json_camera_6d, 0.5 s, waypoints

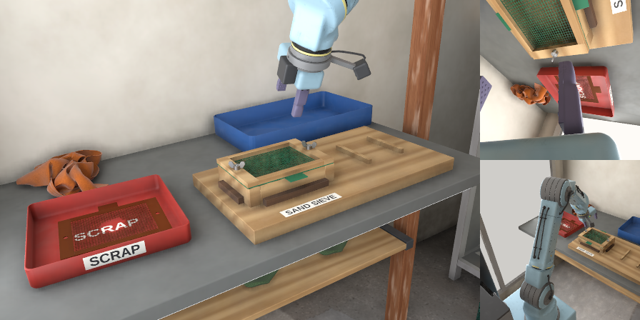R 98 -91 724, -11 74 66, 26 67 -70, 72. Camera 1230, -7 -91 -40
{"arm": {"position": [0.098, -0.091, 0.724], "rotation": [0.960, -0.094, 0.266, 0.258, 0.667, -0.699], "gripper": 0.072}}

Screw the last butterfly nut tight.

{"arm": {"position": [0.129, -0.106, 0.704], "rotation": [0.865, -0.256, 0.431, 0.475, 0.692, -0.543], "gripper": 0.072}}
